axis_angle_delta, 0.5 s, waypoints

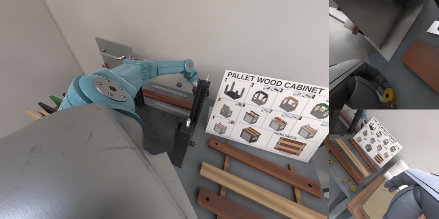R 404 -441 339, 0 0 -100, 64 77 0, 96, tips 15 -12 123, 21 106 124, 4 106 125. L 579 504 10, 19 16 -97, -65 76 0, 22, tips 16 -29 124, 24 -67 125, 6 -65 125. Base. Head 66 48. Camera 147 72 524, 28 61 -74, 91 -41 0

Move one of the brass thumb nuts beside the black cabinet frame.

right position: 0.0 0.0 0.0; rotation: 0.77 -0.25 -0.58 0.5; thumb: 0.0 0.0 0.0; index: 0.0 0.0 0.0; middle: 0.0 0.0 0.0
left position: 0.0 0.0 8.3; rotation: -0.98 -0.15 0.15 0.3; gripper: 0.8; thumb: 0.1 -1.1 -0.3; index: -0.1 0.7 -0.2; middle: 0.0 0.6 -0.2
base: 0.0 0.0 0.0
head: -0.1 0.0
